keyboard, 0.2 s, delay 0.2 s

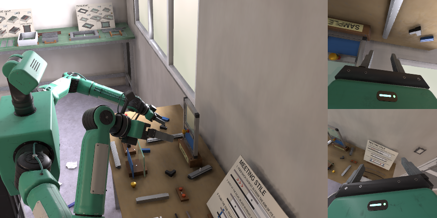R -25 618 907, 75 54 38, 61 -36 -70, 110. L -25 1099 1781, 73 65 21, -28 0 96, 52. Base. Camera 1253, 0 50 87, 100 1 0

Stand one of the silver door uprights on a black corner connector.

L> a2 f35 w5 k1 j6
